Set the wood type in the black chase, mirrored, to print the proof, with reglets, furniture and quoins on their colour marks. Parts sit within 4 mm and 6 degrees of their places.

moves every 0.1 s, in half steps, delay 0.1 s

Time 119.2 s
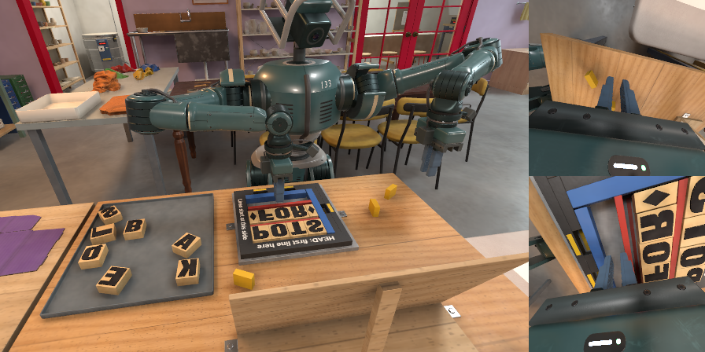C530 R505612412500600499515499401014e430551413 L599595413500600500515500401014e650534469

R502514484
R502504482
R503500486
R502500492
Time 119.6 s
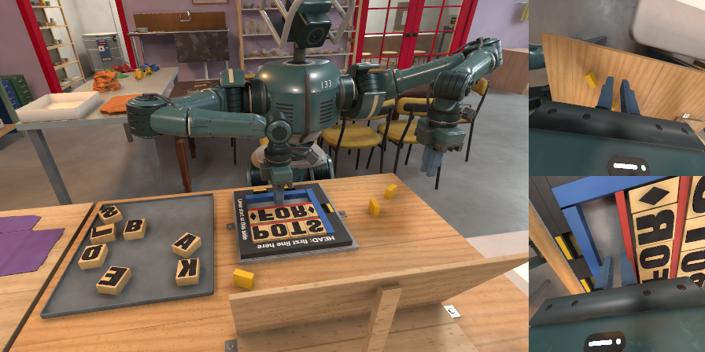C530 R505615409500600499515499401014e430553412 L599595413500600500515500401014e650534469

hold
R501500497
hold
hold
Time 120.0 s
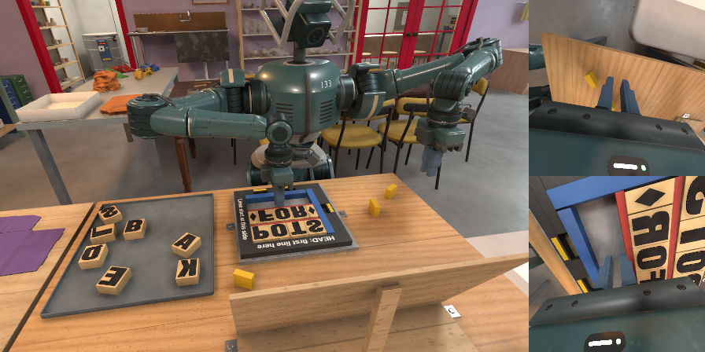C530 R505615408500600499515499401014e430553412 L599595413500600500515500401014e650534469

R499500506 L493504504500514500538
R498496511 L486506512500530500500
R498482508 L476512521500548500500
R495464503500502500500 L466516528500564500500
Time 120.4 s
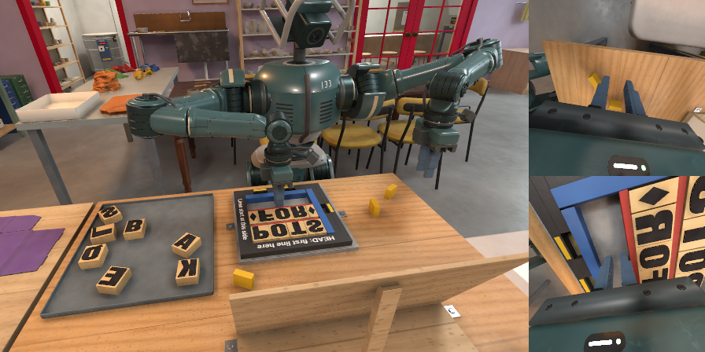C530 R505615409500600499515499401014e430553412 L597596415500600500500500400031e650534468

R474448501500518500500 L462520530501572502500e496500491
R448440498500534500540 L462522530501574502500
R420456496501552502540 L462526530500572500500
R403480495501564502540e418496572 L465532526500566500500
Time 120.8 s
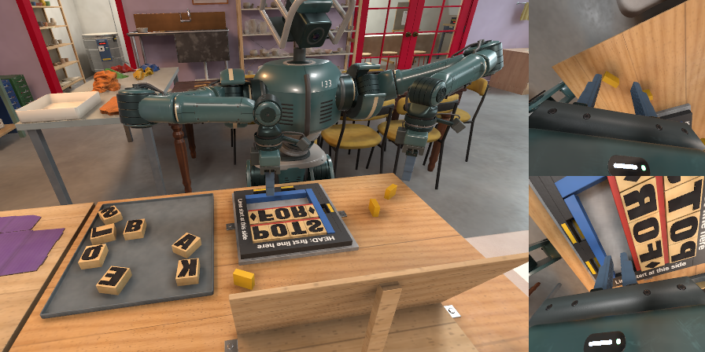C530 R497603409500600499497499400019e424549417 L589601421499600500448500414052e649535467

R393494494500570500539 L476530518502544499500
R393498494500570500500 L488524511500522500500
R393500494501570502500 L496514505501508502500
R395500493501570502500
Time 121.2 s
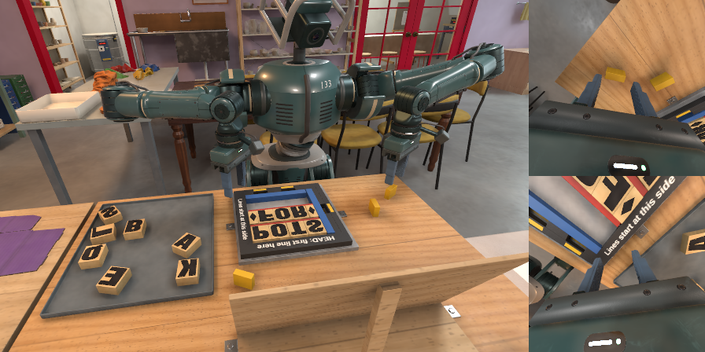C530 R474602408500600499447500415055e406551434 L585607425500600500426500433052e648537463

R395500493500570500500
R392500493500570500500
R392500493501570502500
R393500492499570503500
